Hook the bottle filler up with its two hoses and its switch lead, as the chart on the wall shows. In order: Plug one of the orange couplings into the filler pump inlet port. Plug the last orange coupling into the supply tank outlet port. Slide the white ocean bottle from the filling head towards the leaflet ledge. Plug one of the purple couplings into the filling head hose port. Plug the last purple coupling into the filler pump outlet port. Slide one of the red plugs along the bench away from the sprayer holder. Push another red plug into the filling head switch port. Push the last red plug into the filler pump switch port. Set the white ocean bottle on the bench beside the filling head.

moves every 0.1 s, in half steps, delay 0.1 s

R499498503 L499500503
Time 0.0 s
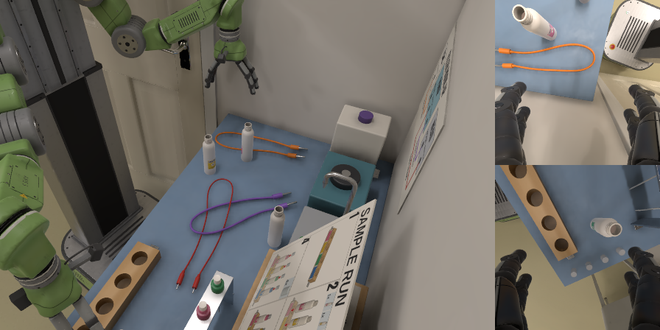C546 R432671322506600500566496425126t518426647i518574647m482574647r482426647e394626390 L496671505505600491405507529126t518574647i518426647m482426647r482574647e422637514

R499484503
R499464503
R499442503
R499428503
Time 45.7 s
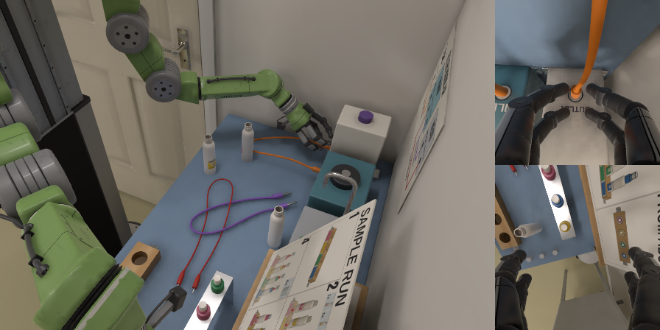C546 R474648290506600501579496439126t518426647i518574647m482574647r482426647e425613346 L570700475573562472536500593020t519518647i518482647m482482647r482518647e449651480

L481466506t500510500i500490500m500489500r500510500
L466448503t500515500i500485500m500484500r500515500
L452442494t500513500i500486500m500486500r500514500
L449450466498502498500
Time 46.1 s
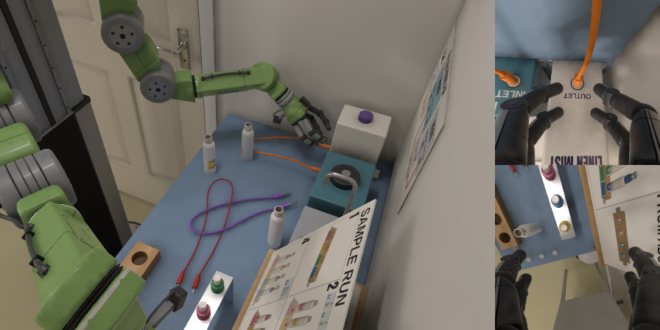C546 R474648290506600501579496439126t518426647i518574647m482574647r482426647e425613346 L566693476573562472536500593043t519530647i518471647m482471647r482529647e445651479

L457468427497502497500
L470484400
L476494391499502496500
L474498391
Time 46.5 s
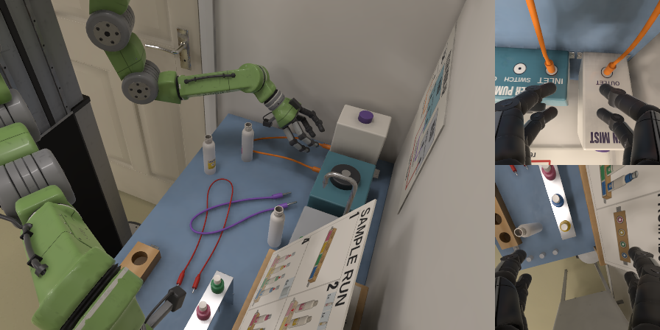C546 R473648290506600501579496439126t518426647i518574647m482574647r482426647e425613346 L558687460574561471536500593055t519535647i518465647m482465647r482535647e435652477

L466500393497500497500
L455498397497498497500
L442496404
L433494410499502496500
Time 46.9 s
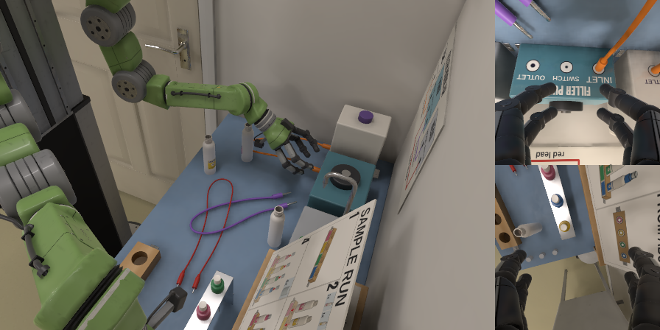C546 R474649290506600501579496439126t518426647i518574647m482574647r482426647e425613346 L550687438576559472535499594055t519535647i518465647m482465647r482535647e429651478

L427494418497508497500
L422492423497514497500
L419492428498520498500
L420492434498524498500
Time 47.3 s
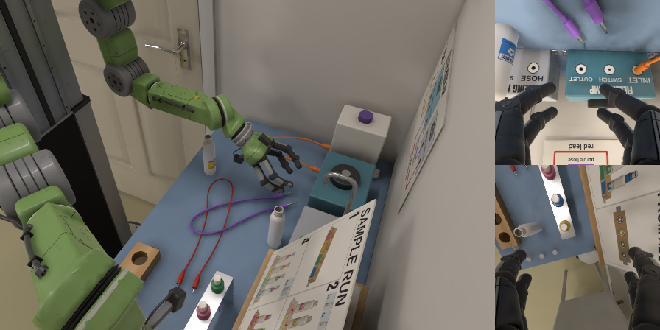C546 R474649290506600501579496439126t518426647i518574647m482574647r482426647e425613346 L534685420575557467541499591055t519535647i518465647m482465647r482535647e423650484

L425492439498526500500
L435494447498526500500
L448498452498526500500
L467506460498520500500
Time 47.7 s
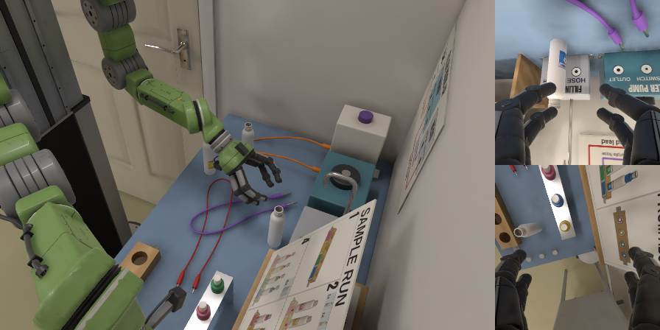C546 R474649290506600501579496439126t518426647i518574647m482574647r482426647e425613346 L519684408569556454556499583055t519535647i518465647m482465647r482535647e420649489

L486510466498514500500
L497508478498508500500
hold
L498500500
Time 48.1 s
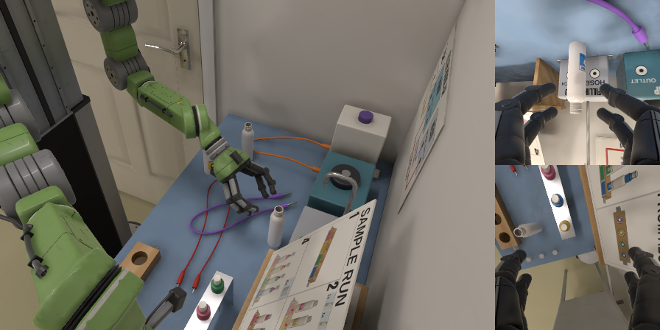C546 R474649290506600501579496439126t518426647i518574647m482574647r482426647e425613346 L517686401565556448563500578055t519535647i518465647m482465647r482535647e422650489

hold
hold
hold
hold
L501500504
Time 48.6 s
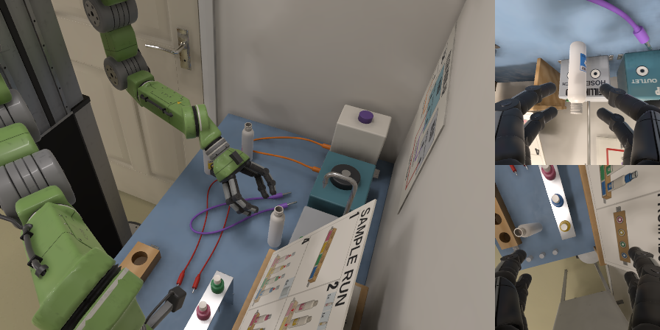C546 R474649290506600501579496439126t518426647i518574647m482574647r482426647e425613346 L516686401564556448563500578055t519535647i518465647m482465647r482535647e422650489

hold
hold
hold
L516514488
L533528474
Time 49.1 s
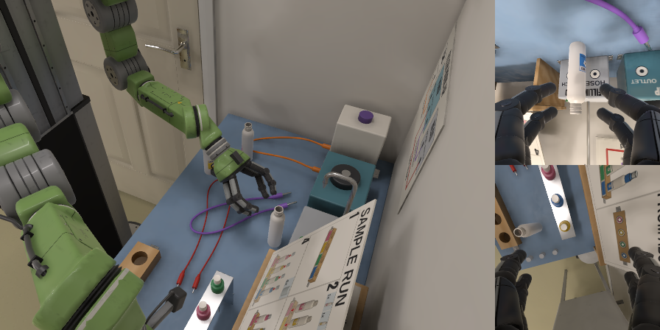C546 R474649290506600501579496439126t518426647i518574647m482574647r482426647e425613346 L517686401564556448563500578055t519535647i518465647m482465647r482535647e422650489

L542532466
L538532469
L528524477
L518516488
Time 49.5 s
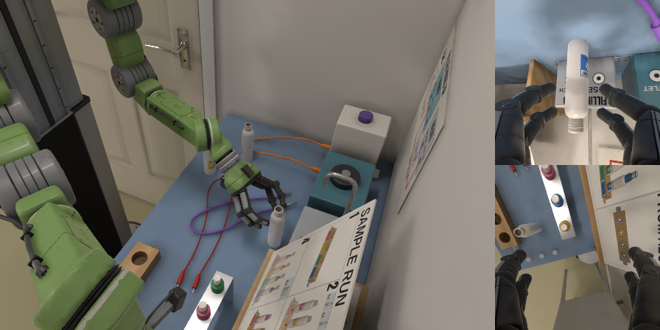C546 R474649290506600501579496439126t518426647i518574647m482574647r482426647e425613346 L524692395564556448563500578055t519535647i518465647m482465647r482535647e429651482

L507506496
L500500500
hold
Lt500497500i500503500m500503500r500497500
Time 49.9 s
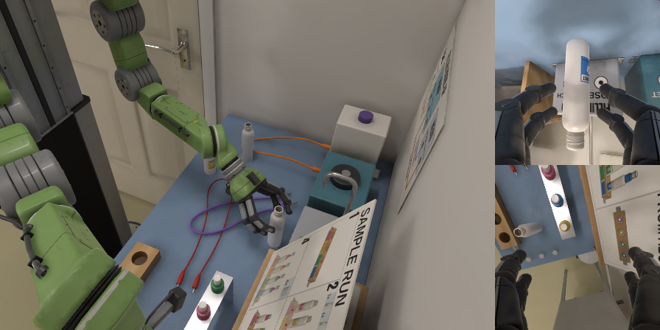C546 R474649290506600501579496439126t518426647i518574647m482574647r482426647e425613346 L527695393564556448563500578055t519535647i518465647m482465647r482535647e431652480

Lt500495500i500505500m500505500r500495500
Lt500495500i500505500m500505500r500495500
Lt500495500i500505500m500505500r500495500
Lt500495500i500506500m500506500r500495500
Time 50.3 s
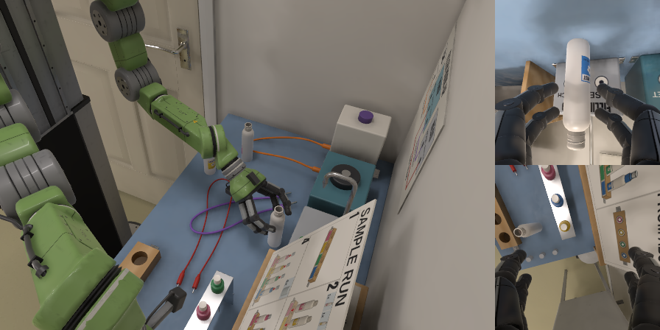C546 R474649290506600501579496439126t518426647i518574647m482574647r482426647e425613346 L527694393564556448563500578047t519531647i518468647m482468647r482532647e431652479

Lt500495500i500506500m500506500r500495500
Lt500495500i500506500m500506500r500495500
Lt500495500i500506500m500506500r500495500
Lt500495500i500506500m500506500r500495500
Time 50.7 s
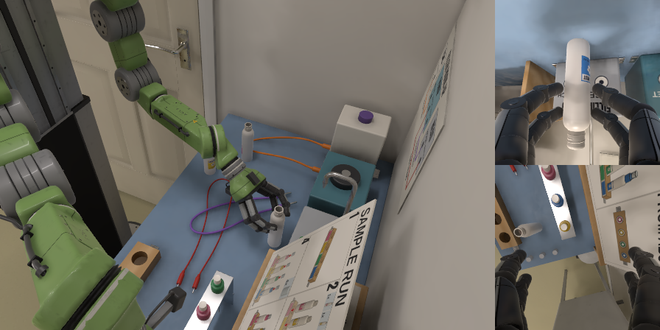C546 R474649290506600501579496439126t518426647i518574647m482574647r482426647e425613346 L527694393564556448563500578035t519525647i518475647m482475647r482526647e431652480

Lt500495500i500506500m500506500r500495500
Lt500495500i500506500m500501500r500499500
Lt500497499i500505498m500506498r500495498
Lt500492497i500513495m500514495r500487496
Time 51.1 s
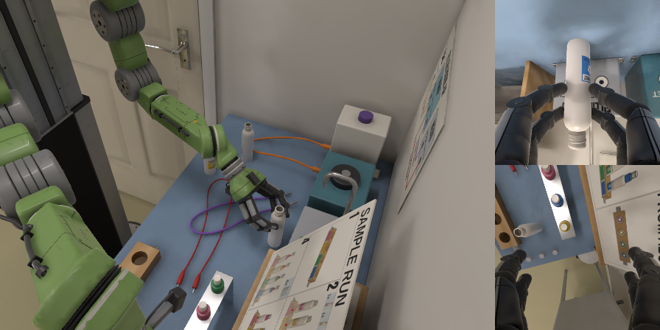C546 R474649290506600501579496439126t518426647i518574647m482574647r482426647e425613346 L527694393564556448563500578026t519521647i518479647m482478648r482523647e431652479

Lt500488495i500518492m500520492r500481493
Lt500490496i500514495m500515495r500485495
Lm500515495
Lr500485495
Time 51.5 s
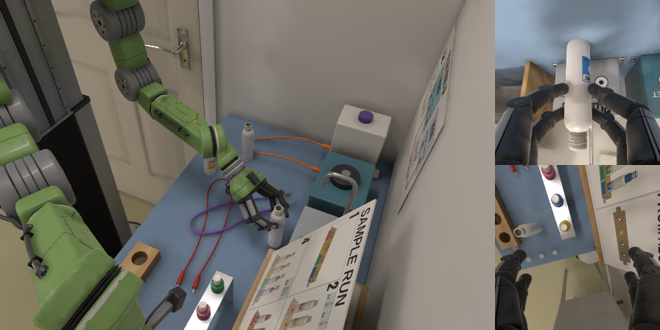C546 R474649290506600501579496439126t518426647i518574647m482574647r482426647e425613346 L527694393564556448563500578023t519520646i518481646m482479646r482522646e431652479

Li500514495
Lm500516495r500484495
L498498500t499490496m500516494
L494492493i500515494m500517494r500483494
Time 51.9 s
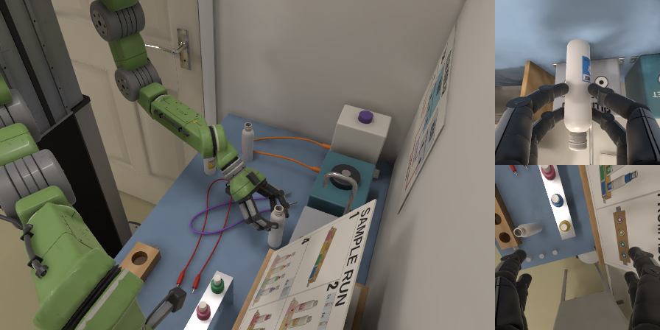C546 R474649290506600501579496439126t518426647i518574647m482574647r482426647e425613346 L527694393564556448563500578023t519520646i518481646m482479646r482522646e431652479

L488486484t500489496
L481484469i500516494r500482494
L472488455m500518494
L464490440t500488496i500518493m500520493r500480493
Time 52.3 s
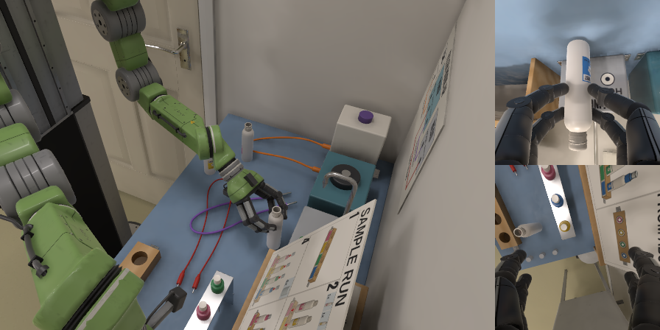C546 R474649290506600501579496439126t518426647i518574647m482574647r482426647e425613346 L525693389564556448563500578022t519520646i518481646m482480646r482522646e432652479

L459494433
L459496433500502500500
L460502441500502500500
L469502452
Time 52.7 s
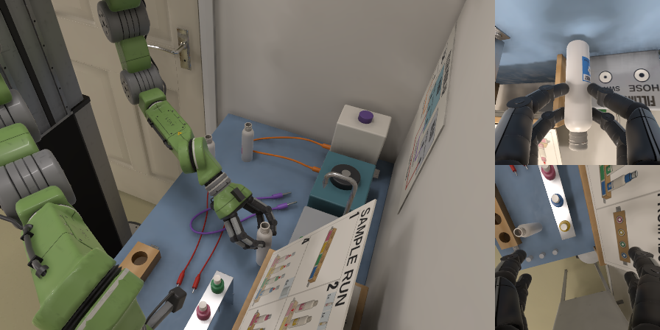C546 R474649290506600501579496439126t518426647i518574647m482574647r482426647e425613346 L517692376565556448563500578022t519519646i518481646m482480646r482522646e435652474

L475504462
L482506473
L488508484
L492510493
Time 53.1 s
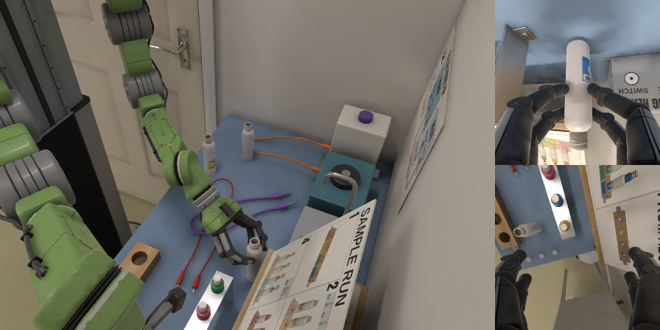C546 R474649290506600501579496439126t518426647i518574647m482574647r482426647e425613346 L512693367565556448563500578022t519519646i518481646m482480646r482522646e437651469

L498506500
L498504502
hold
hold
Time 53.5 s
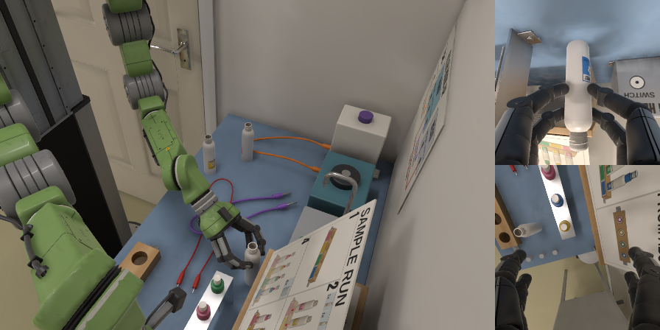C546 R474649290506600501579496439126t518426647i518574647m482574647r482426647e425613346 L511694366564556448563500578022t519519646i518481646m482480646r482522646e438651468

L499500504
Lt499491497i500514495m500515495r500484495
Lt500497499i500505499m500505499r500494499
Lt500501500i500499500m500499500r500501500
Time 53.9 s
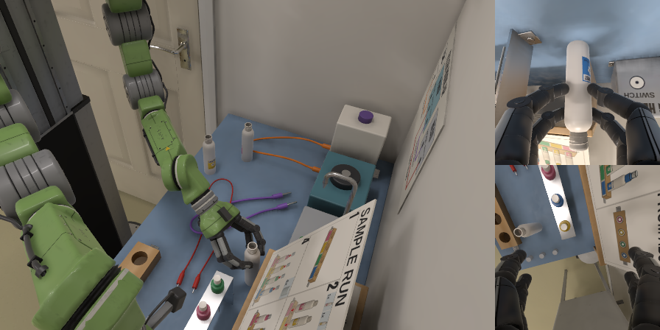C546 R474649290506600501579496439126t518426647i518574647m482574647r482426647e425613346 L511694366564556447563500577022t519519646i518481646m482480646r482522646e438651468

Lt500501500i500499500m500499500r500501500
Lt500502500i500498500m500499500r500502500
Lt500502500i500498500m500498500r500502500
Lt500506500i500493500m500494500r500505500
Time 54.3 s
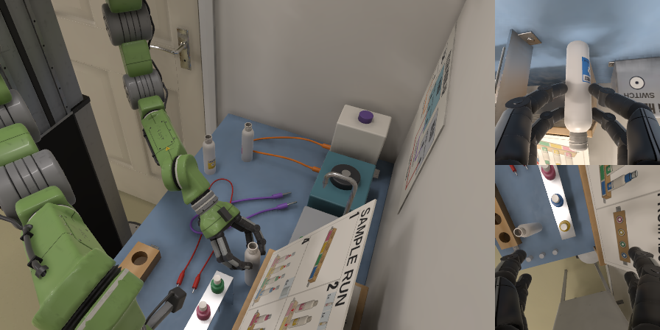C546 R474649290506600501579496439126t518426647i518574647m482574647r482426647e425613346 L511695366564556447563500577026t519521646i518479646m482478647r482524647e438652469

Lt500511500i500488500m500488500r500510500
Lt500510500i500489500m500490500r500508500
hold
hold
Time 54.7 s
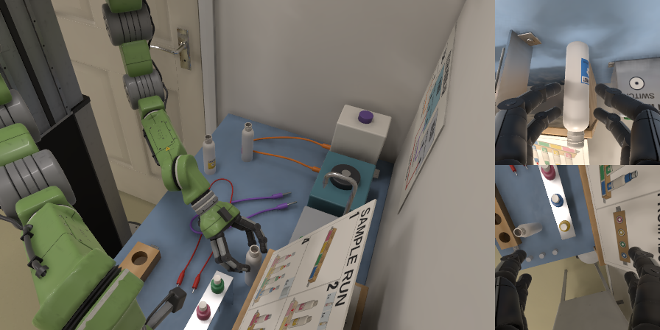C546 R474649290506600501579496439126t518426647i518574647m482574647r482426647e425613346 L511695366564556448563500577046t519531646i518469647m482468647r482532647e438652469

hold
L497498503
L488490511
L478480519
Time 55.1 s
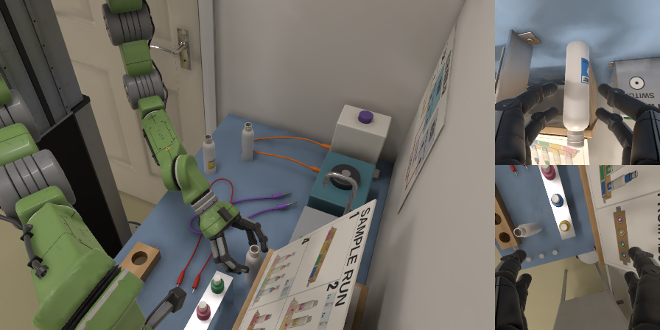C546 R474649290506600501579496439126t518426647i518574647m482574647r482426647e425613346 L511695366564556448563500577051t519533646i518466647m482466647r482534647e437652469

L460464533e480506539
L452454543500498500500t500498500i500503500m500503500r500497500e476504550
L469458546500492500500t500492500i500508500m500509500r500491500e482502539
L497470544500486500500t500489500i500512500m500512500r500488500e491498523
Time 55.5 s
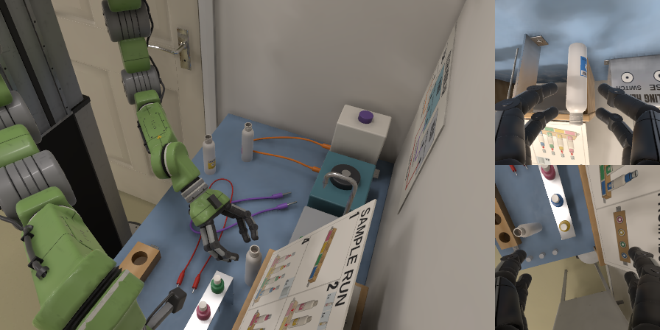C546 R474649290506600501579496439126t518426647i518574647m482574647r482426647e425613346 L504688372564556448563500578050t519533646i518467647m482466647r482533647e434652476

L518490551502478500500t500495501i500504500m500505500r500496500e493498514
L526506562502472502500t500491498i500514496m500514496r500486496e493498514
L531522575502466502500t500498500i500502500m500503500r500497500e493500516
L537526584500462502500t500494498i500508498m500508498r500491498e493502514
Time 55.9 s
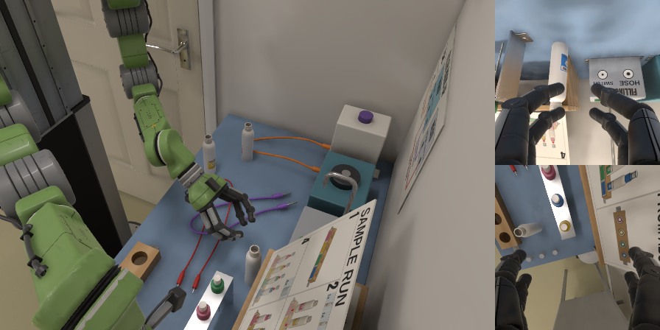C546 R474649290506600501579496439126t518426647i518574647m482574647r482426647e425613346 L506686383571557458552500586031t519524647i518477646m482477646r482523646e432652481

L541526585500460502500t500485495i500520493m500521492r500479492e495502505
L547524582502460502500t500499500i500502500m500502500r500497500e499502496
L550522571502462502500t500504503i500494503m500493503r500507503e505502485
L553518562500462502500t500509504e511502475
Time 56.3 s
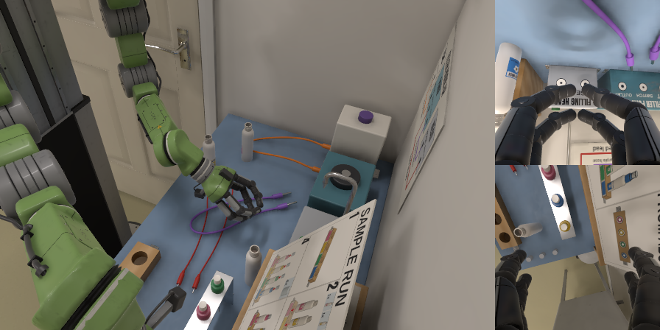C546 R474648290506600501579496439126t518426647i518574647m482574647r482426647e425613346 L515691400578558478527500596004t519512643i518492642m482493642r482507642e431652482

L553514554500460502500r500508502e517502467
L550516550500460502500e522502462
L547518545500464500500
L540520540500468500500
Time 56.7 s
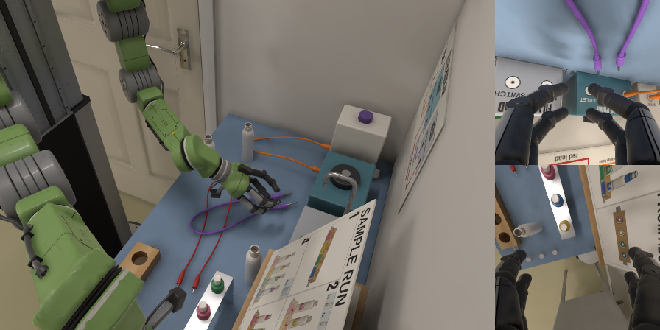C546 R474649290506600501579496439126t518426647i518574647m482574647r482426647e425613346 L526695412580560500499500600024t519521647i518480647m482480647r482520647e434653477

L532526532500472500500
L526532525500478502500
L516534517500486502500
L508530510
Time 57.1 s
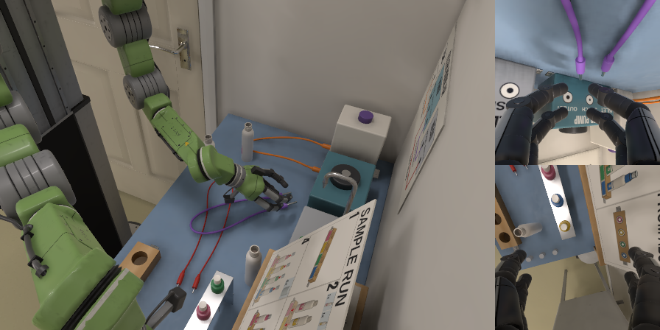C546 R474649290506600501579496439126t518426647i518574647m482574647r482426647e425613346 L533701419578560517480500598025t519521647i518480647m482480647r482520647e438653470

L501520506500498500500
hold
hold
hold
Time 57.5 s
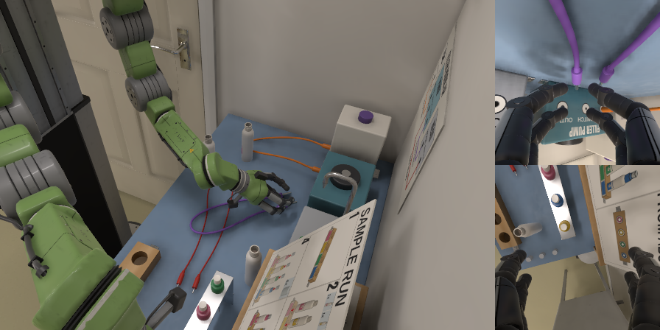C546 R474649290506600501579496439126t518426647i518574647m482574647r482426647e425613346 L535705420578560519476499597025t519521647i518480647m482480647r482520647e440653469

L498508498498498500500e507484492
L498518498
L498522498
L498524500
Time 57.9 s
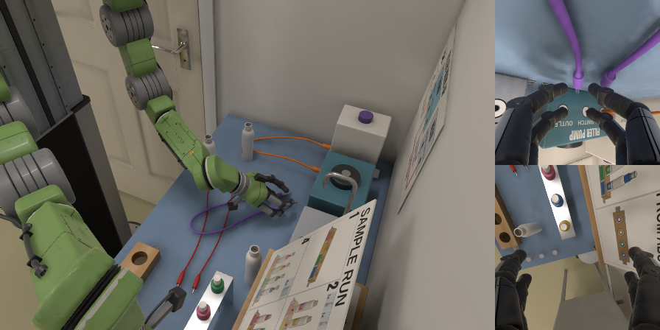C546 R474649290506600501579496439126t518426647i518574647m482574647r482426647e425612346 L534708420577560520475500597025t519521647i518480647m482480647r482520647e441650468

L498514500
L498508502
hold
hold
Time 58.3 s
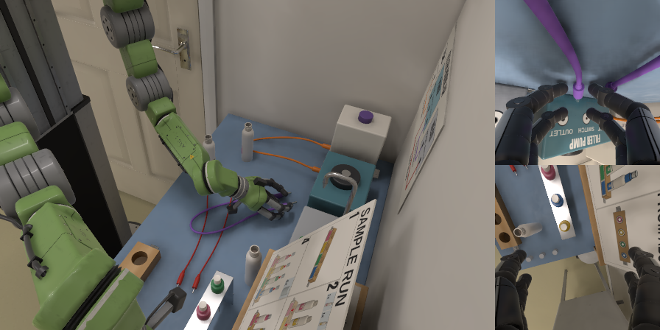C546 R474649290506600501579496439126t518426647i518574647m482574647r482426647e425613346 L534710420577560519476500597025t519521647i518480647m482480647r482520647e441651467

Lt500496500i500503500m500503500r500497500
Lt500494500i500505500m500505500r500495500
Lm500506500
Lt500494500i500506500m500506500r500495500
Lt500494500i500506500m500506500r500495500
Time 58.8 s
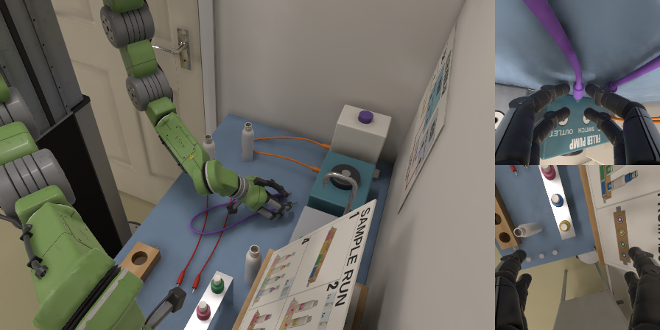C546 R474649290506600501579496439126t518426647i518574647m482574647r482426647e425613346 L534711420577560519476500597017t518516647i518483647m482484647r482517647e441651467

Lt500494500i500506500m500506500r500495500
Lt500499499i500501499m500506500r500495500
Lm500506500r500495500
Lm500506500r500495500
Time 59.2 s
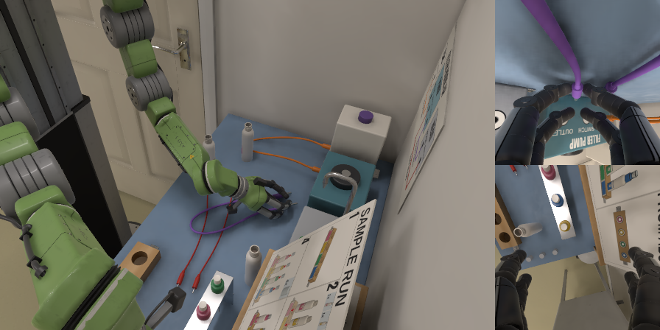C546 R473649290506600501579496439126t518426647i518574647m482574647r482426647e425613346 L534710420577560519476500597012t518513648i518485648m482490647r482511647e441651467

Lr500495500
Lt500493497i500510496m500509495r500492496
Lt500480490i500527486m500526483r500474484
Lt500470482i500541473m500539469r500461470
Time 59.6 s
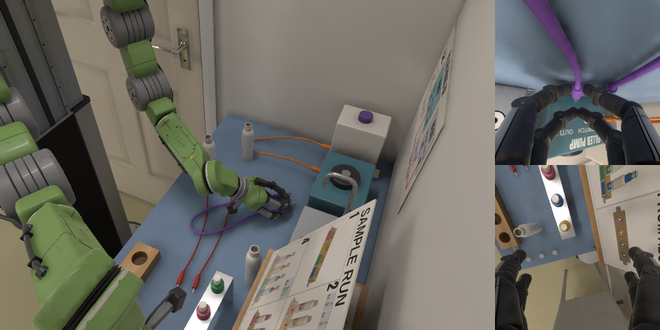C546 R474649290506600501579496439126t518426647i518574647m482574647r482426647e425612346 L534711420577560519476500597010t518513646i518486646m482495646r482507646e441651467

Lt500474485i500536478m500534475r500466476
Lt500481491i500528486m500526484r500475485
Lt500486494i500522490m500520489r500481489
L498500502
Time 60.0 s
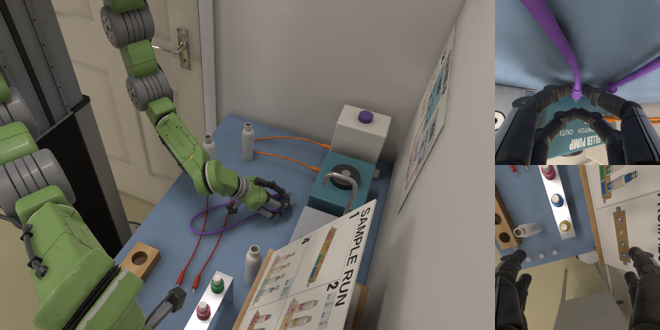C546 R474649290506600501579496439126t518426647i518574647m482574647r482426647e425612346 L534711420577560519476500597008t518511646i518487646m482496645r482506645e441651467

Lr500480489
hold
L498496502
L498478498500502500500
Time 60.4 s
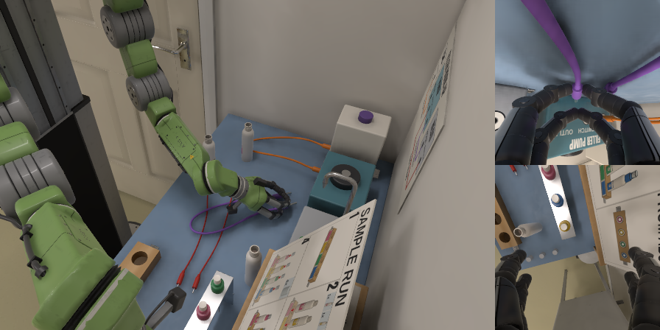C546 R474649290506600501579496439126t518426647i518574647m482574647r482426647e425612346 L534711420577560519476500597009t518512646i518487646m482496646r482506645e441651467

L496458493500506500500
L494450483498514502500
L492454473499522504500
L488466466499528504500
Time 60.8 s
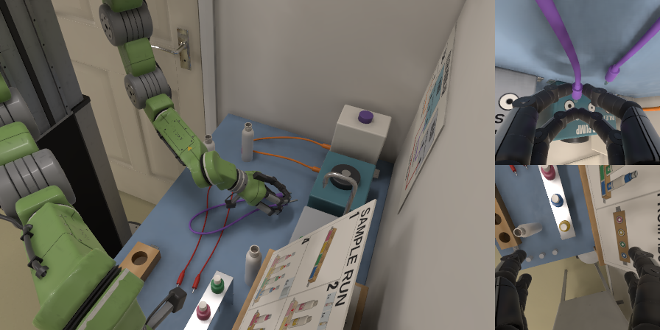C546 R474649290506600501579496439126t518426647i518574647m482574647r482426647e425612346 L533703417578562514483500598009t518512646i518487646m482496646r482506645e439651469

L486478464499532506500
L486488464500532508500
L487490468498532511500
L489492476500532510500
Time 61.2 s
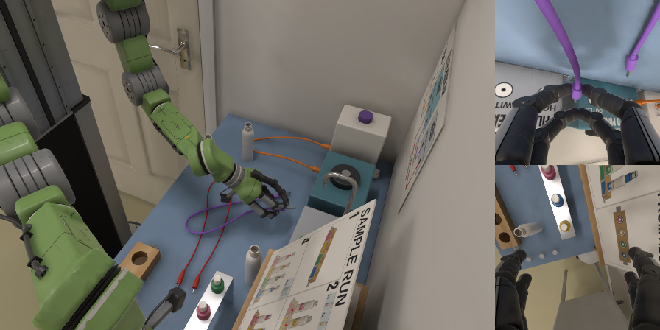C546 R474649290506600501579496439126t518426647i518574647m482574647r482426647e425612346 L531699408575566497505500600009t518512646i518487646m482496646r482506645e437650472

L493492485500532510500t500483492i500524488m500522487r500478487
L495490489502530510500t500485493i500522490m500520488r500480489
L496494491502528510500
L497500488502524508500
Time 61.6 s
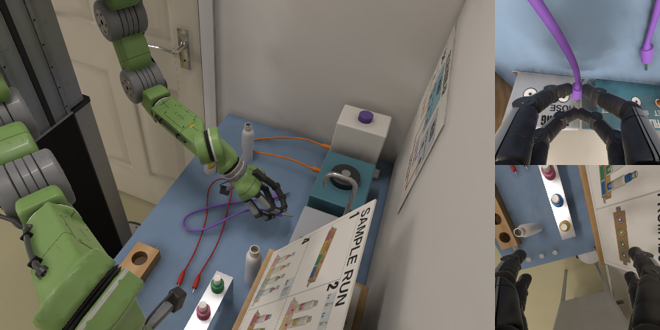C546 R474649290506600501579496439126t518426647i518574647m482574647r482426647e425612346 L529698404568571482526500596009t518512646i518487646m482496646r482506645e436650474

L497506488501518506500
L503512487501512504500
L508514490500508502500
L507510494
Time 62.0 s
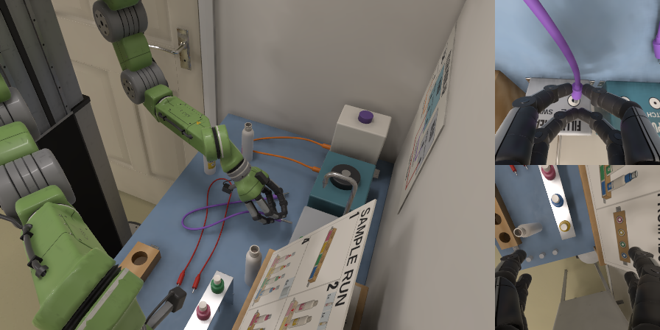C546 R474649290506600501579496439126t518426647i518574647m482574647r482426647e425613346 L529700401563574475538500593009t518512646i518487646m482496645r482506645e437650474

hold
hold
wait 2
L500498502
L504498501501500504500
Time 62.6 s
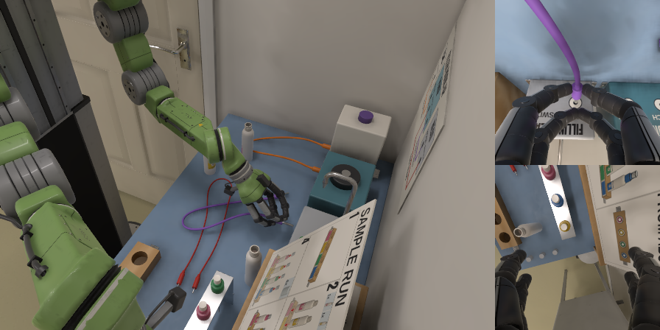C546 R474649290506600501579496439126t518426647i518574647m482574647r482426647e425612346 L530700400562574474539500592009t518512646i518487646m482496645r482506645e438650473

L508498498503500505500
L510498498503500505500
L508498498503500505500
L506500499
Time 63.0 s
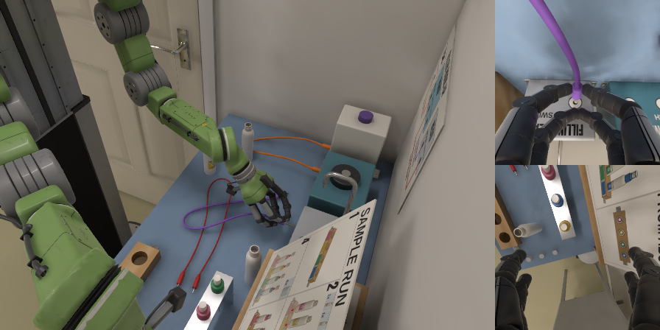C546 R474649290506600501579496439126t518426647i518574647m482574647r482426647e425613346 L531700400560576475539500592009t518512646i518487646m482496645r482506645e440649471

L508498498
L508498498
L508498498
L506500499
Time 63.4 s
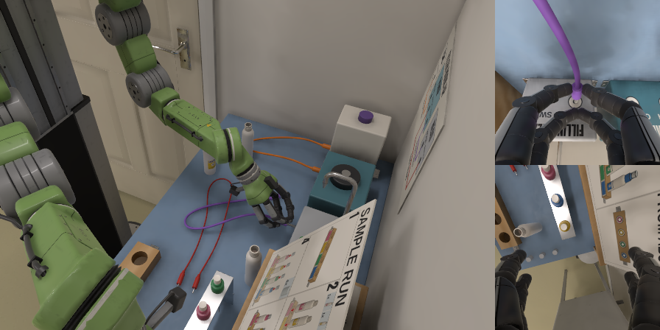C546 R474649290506600501579496439126t518426647i518574647m482574647r482426647e425612346 L533700399559577476539499592009t518512646i518487646m482496645r482506645e442649469

L508498498
L508498498496498493500
L506498499493498485500
L502498502492500483500
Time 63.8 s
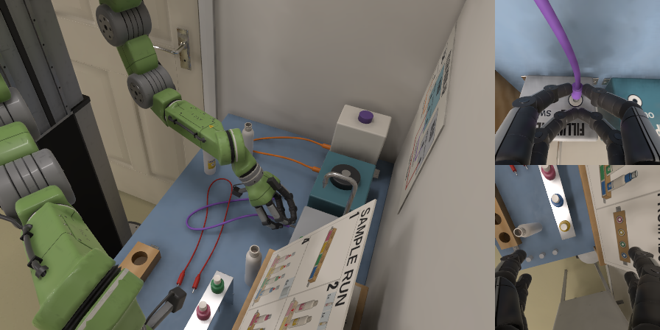C546 R474649290506600501579496439126t518426647i518574647m482574647r482426647e425612346 L535700398560576476538499592009t518512646i518487646m482496645r482506645e442649468

L504494501492500481500
L506496499492500481500t500482491i499527487m500525485r500475486
L509496496492500481500t500478489i499531483m500529481r500471482
L511496495495500487500t500475486i499535479m500532477r500467478
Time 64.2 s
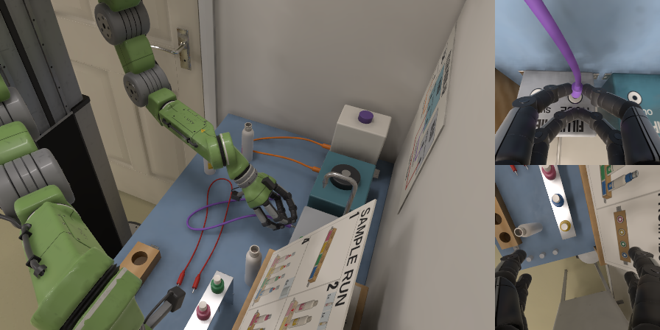C546 R473648290506600501579496439126t518426647i518574647m482574647r482426647e425612346 L535700398569567472538500593009t518511646i518487646m482496645r482506645e439650471

L512496497t500473484i499538475m500536473r500464474
Lt500470482i499542471m500539469r500461470
Lt500469480i499543469m500540466r500460467
Lr500460468
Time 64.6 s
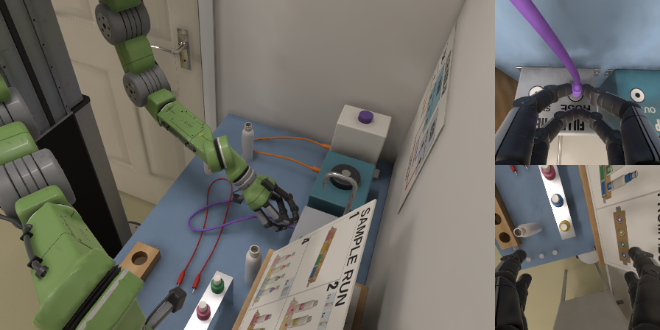C546 R474649290506600501579496439126t518426647i518574647m482574647r482426647e425612346 L536700397572563471538499592007t519511646i518487646m482497645r482506645e439650472

L506496499m500540467
L506496499498500498500
L504496501
L502496502t500477487i499535479m500532477r500468478
